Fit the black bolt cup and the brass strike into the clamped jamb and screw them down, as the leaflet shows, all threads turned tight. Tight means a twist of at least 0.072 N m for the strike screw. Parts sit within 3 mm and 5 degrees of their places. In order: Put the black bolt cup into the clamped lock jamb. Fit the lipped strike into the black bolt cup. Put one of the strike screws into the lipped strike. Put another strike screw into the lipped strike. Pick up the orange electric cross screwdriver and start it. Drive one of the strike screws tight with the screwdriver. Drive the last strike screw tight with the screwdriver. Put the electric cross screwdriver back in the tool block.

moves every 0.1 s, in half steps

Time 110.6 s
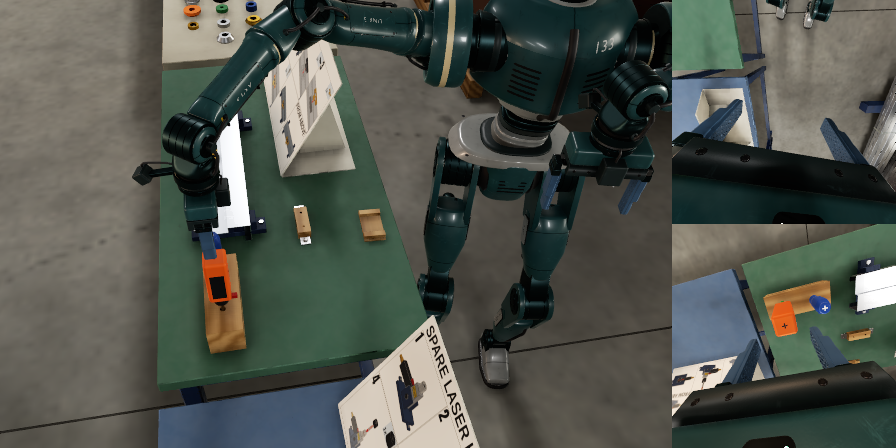C547 R449701424500600500483500599070e489633486 L599673418500600501600500492110e671629439

hold
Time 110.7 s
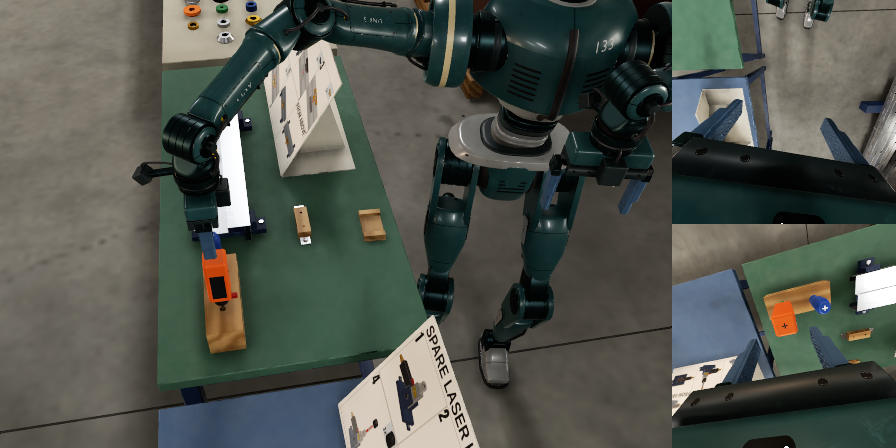C547 R449701424500600500483500599070e489633486 L599673418500600501600500492110e671629439

done
